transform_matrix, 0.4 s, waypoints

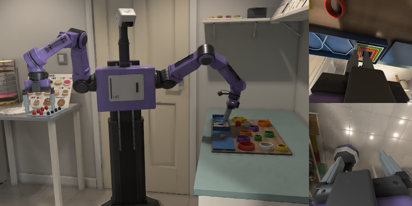R 521 -389 1064, 0 0 -100, 0 -100 0, 94. L 98 604 859, -10 -29 -95, 95 -31 0, 16. Camera 1881 -90 1344, -97 14 -20, 14 99 -2
right matrix: 1.000 0.000 -0.001 0.521 0.000 -1.000 0.000 -0.389 -0.001 0.000 -1.000 1.064; gripper: 0.094
left matrix: 0.295 0.951 -0.098 0.098 0.904 -0.311 -0.294 0.604 -0.310 -0.002 -0.951 0.859; gripper: 0.016

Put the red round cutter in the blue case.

right matrix: 1.000 0.000 0.000 0.521 0.000 -1.000 0.000 -0.389 0.000 0.000 -1.000 1.064
left matrix: 0.309 0.951 -0.003 0.059 0.951 -0.309 0.002 0.701 0.001 -0.004 -1.000 0.854; gripper: 0.043
